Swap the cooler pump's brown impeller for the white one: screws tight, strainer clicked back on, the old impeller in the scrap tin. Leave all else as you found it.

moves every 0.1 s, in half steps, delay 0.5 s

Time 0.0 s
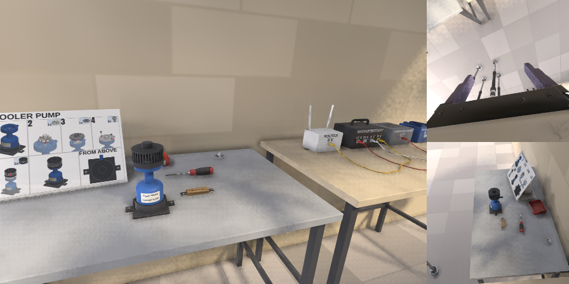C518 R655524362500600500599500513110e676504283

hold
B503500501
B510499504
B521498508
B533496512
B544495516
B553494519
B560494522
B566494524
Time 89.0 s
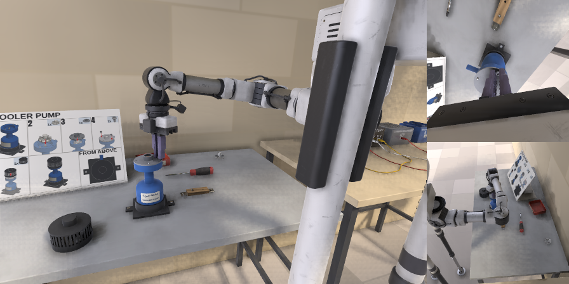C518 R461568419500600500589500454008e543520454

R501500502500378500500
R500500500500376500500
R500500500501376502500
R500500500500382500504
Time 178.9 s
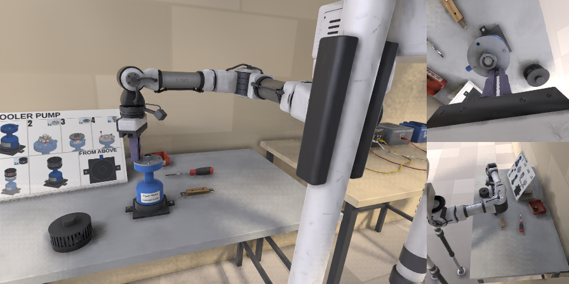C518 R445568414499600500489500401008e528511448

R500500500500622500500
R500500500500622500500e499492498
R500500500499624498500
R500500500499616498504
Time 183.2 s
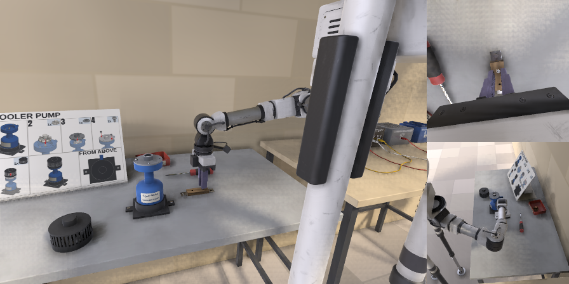C518 R494606442500600500540500408014e581528454

hold
R500498500500500500497
R500488500
R497470499500496500500
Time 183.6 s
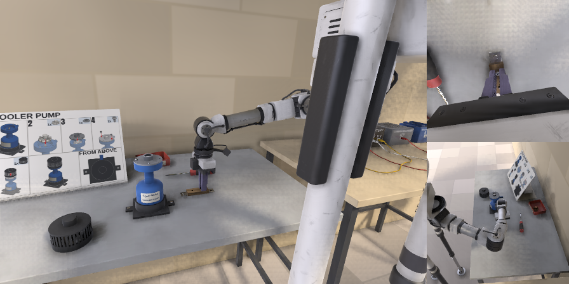C518 R494608442500600500540500408008e581529454

R489440492500476500500
R478418484500452500500
R467414477500420500500
R460424471500396500500
R459436470500382500500e457470505
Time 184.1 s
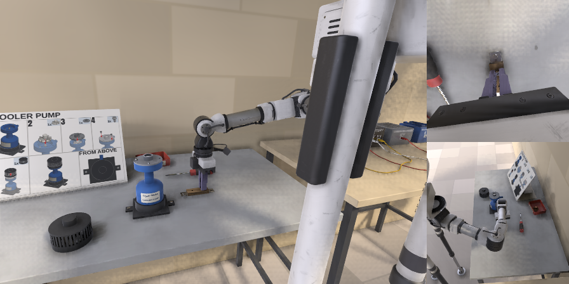C518 R494606442500600500540500408008e581528454

R460442471498378501500
R464448474498378501500
R465450476500380500500
R465452473500380500500
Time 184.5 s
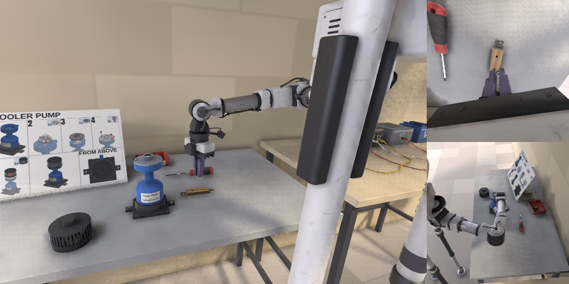C518 R489591439500600500573500432008e578520455

R463452472500380500500
R461450473500378500500
R456446469500380500500
R448444462500388500500
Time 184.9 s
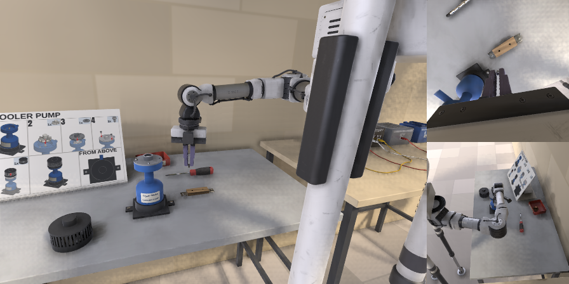C518 R481579433500600500600500509008e569514456

R442448458500402500500
R445470461500432500500
R458492468500464500500
R476504481
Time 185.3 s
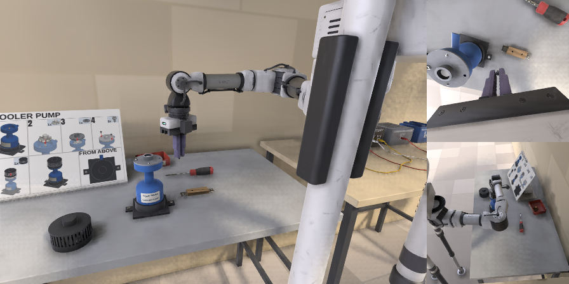C518 R474569428500600500560500580008e561510456

hold
hold
hold
R500504500500496500500
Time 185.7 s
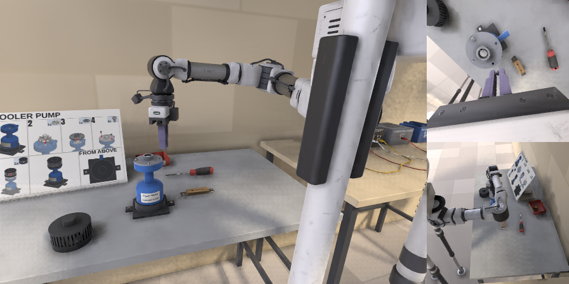C518 R463561420500600500505500600008e548507454

R500508500500488500500
R500512500500482500500
R501512502500480500500
R501512502500480500500
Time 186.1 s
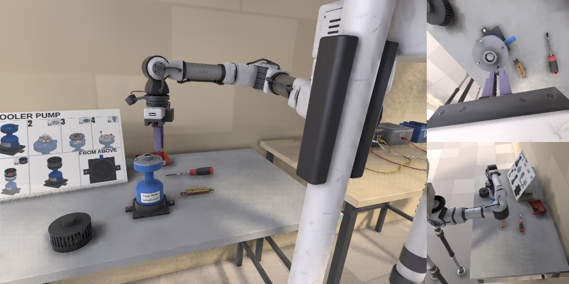C518 R461561419500600500503500600008e544507453

R500512500500482500500
R500512500500486500500
R500508500
R500506500
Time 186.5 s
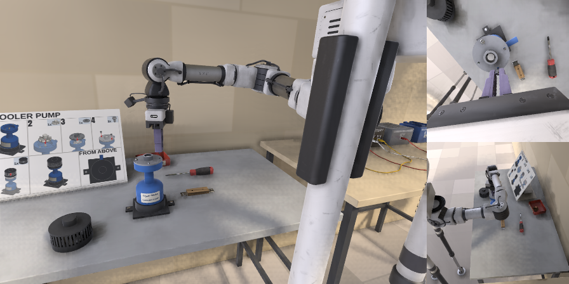C518 R461563419500600500494500600008e544508453

R500506500
R500508500
R500506500
R500506500
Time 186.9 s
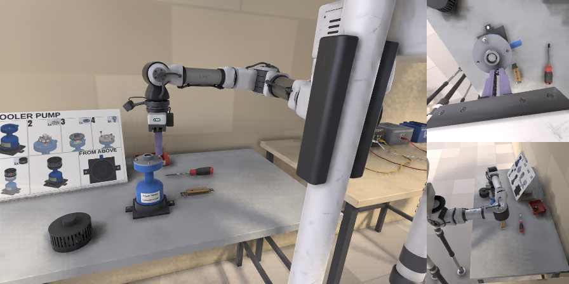C518 R461565419500600500483500598008e544509453

R500506500
R500506500
R500506500
R500500500
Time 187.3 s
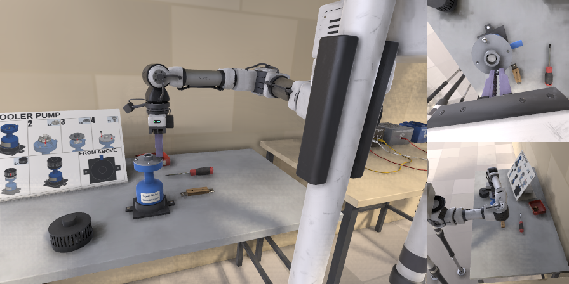C518 R461566419500600500483500598008e544510453

hold
hold
hold
hold
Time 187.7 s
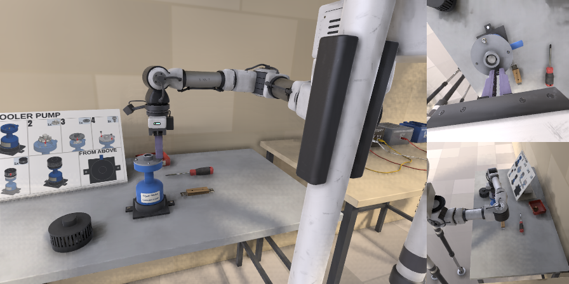C518 R461568419500600500483500598008e544511454

hold
R500500500500546500500
R500500500500594500500
R500500500500622500500
R500500500500624500500
R500500500500624500500
R500500500500624500500
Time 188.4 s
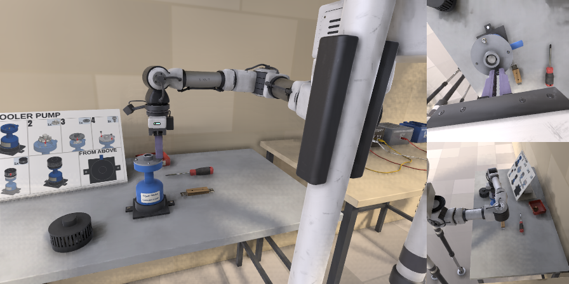C518 R461568419500600500484500599008e544511454

R500500500500624500500
R500500500500622500500e499490498
R500500500500622500500
R500500500500624500500
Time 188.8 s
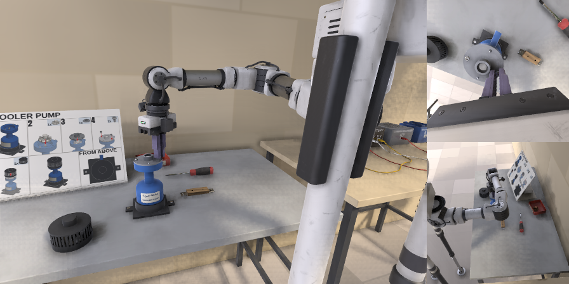C518 R461568419500600500562500579008e544508453

R501500502500624500500
R501500502500624500500
R501500502500624500500
R500500500499624498500
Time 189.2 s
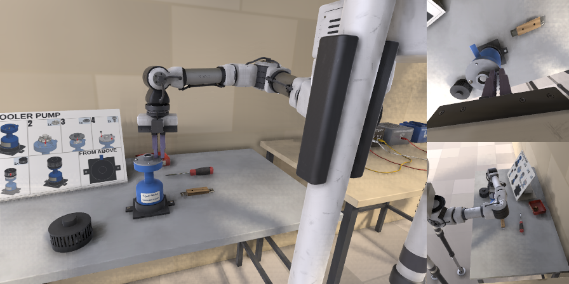C518 R461568419500600500600500505008e544505453

R500500500499624498500
R501500502502624499500
R501500502502624499500
R501500502500624500500e499482494
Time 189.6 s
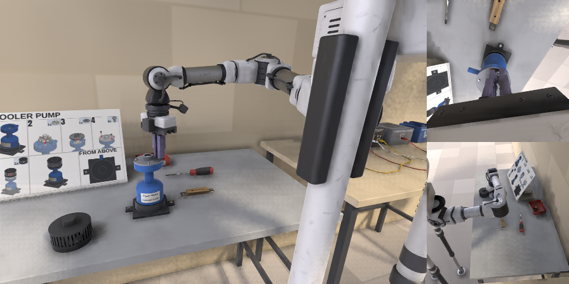C518 R461568419500600500569500428008e544502452

R501500502500624500500
R501500502500622500500
R501500502501622497500
R501500502499624498500e496482493
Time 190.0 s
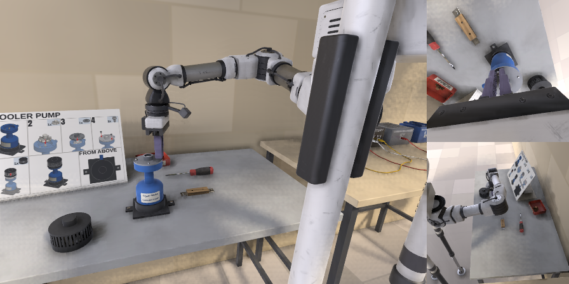C518 R461568419500600500490500400008e544497451

R501500502500624500500e501504502
R501500502502624499500
R501500502502624499500
R501500502500618500504
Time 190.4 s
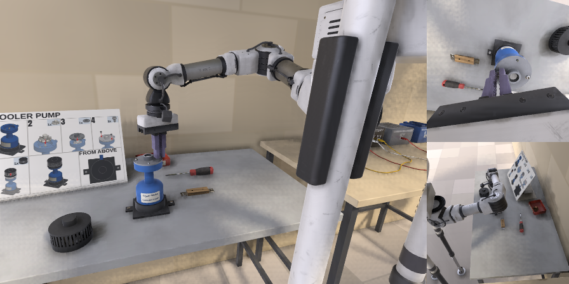C518 R461568419500600500419499442008e544493450

R501500502500584500500e499486494
R501500502499546498500
R501500502499518498500
hold
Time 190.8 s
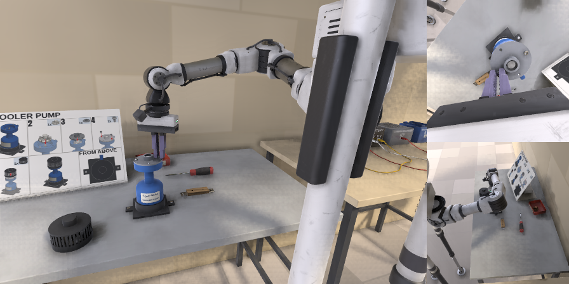C518 R461568419500600500403500524008e544491450

hold
hold
hold
hold
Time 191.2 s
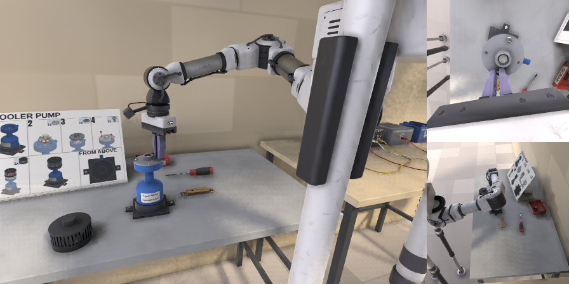C518 R461568419500600499427500569012e544488448

R499500498503452501500
R499502498503402501500
R499502498500376500500
R500500500500376500500
R500500500500376500500
R500500500501374502500
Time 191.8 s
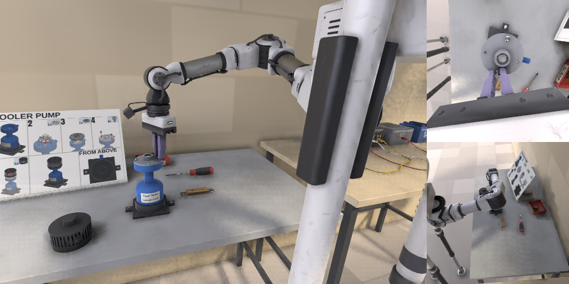C518 R461568419500600499427500568012e544488448

R500500500500374500500
R500500500500374500500
R500500500500374500500
R500502500500374500500
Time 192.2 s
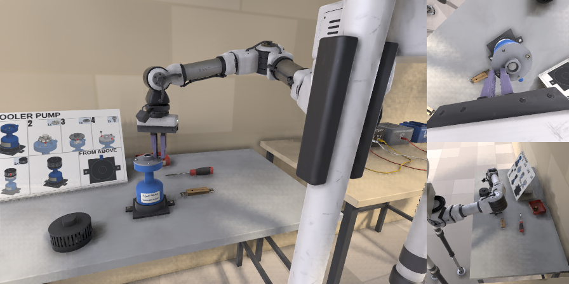C518 R461568419500600500400500491012e544493450

R500500500500376500500
R500500500498376501500
R500500500498374501500
R500500500500374500500
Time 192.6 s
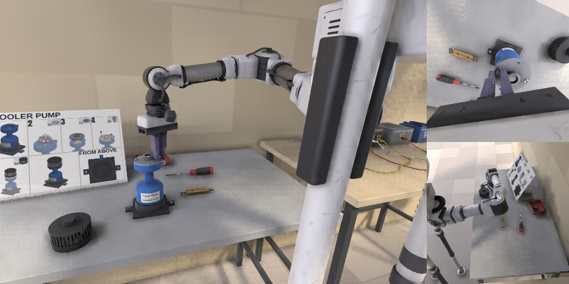C518 R461568419500600500443500418012e544498451

R500500500501374502500
R500500500500376500500
R500500500500376500500
R500500500500374500500
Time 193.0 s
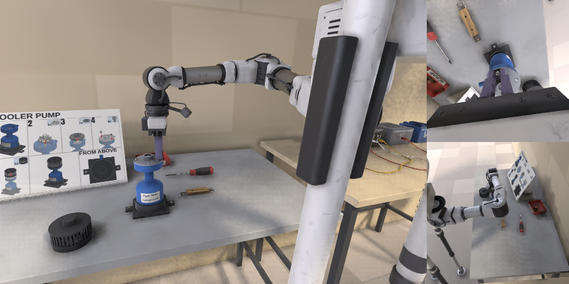C518 R461568419500600499526499403012e544502452

R500500500500374500500
R500500500500374500500
R499500498500376500500
R500502500500376500500
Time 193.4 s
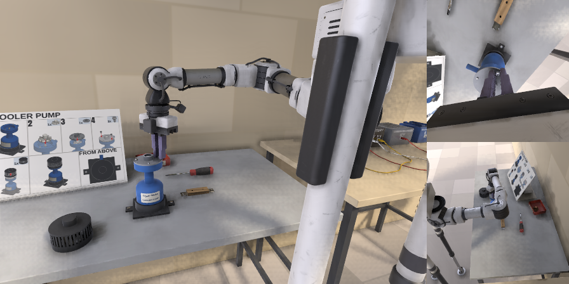C518 R461568419500600500590499457012e544506453

R500500500500374500500
R500500500500374500500
R500500500500374500500
R500500500500384500495
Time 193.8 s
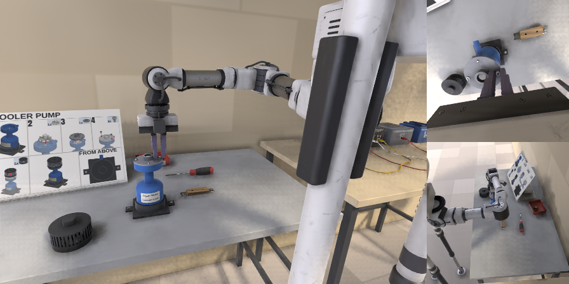C518 R461568419500600500591500542012e544508453

R500500500500424500500
R500500500500468500500
hold
hold
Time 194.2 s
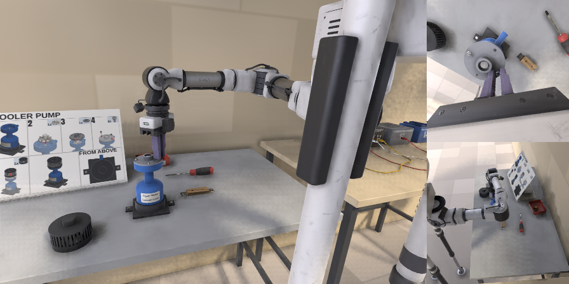C518 R461568419500600501527499596012e544511453

hold
R500500500500508500497
R500500500500548500500
R500500500500592500500
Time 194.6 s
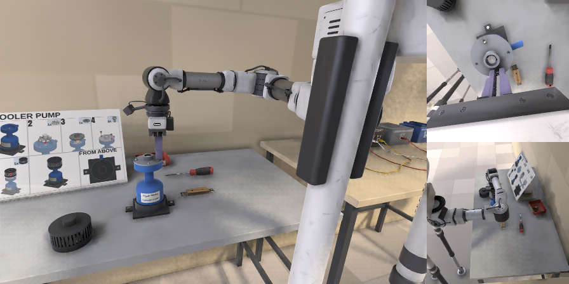C518 R461568419500600501482499598008e544512454

R500500500500618500500e500498500
R500500500500622500500
R500500500500624500500
R500500500500624500500
R500500500500624500500
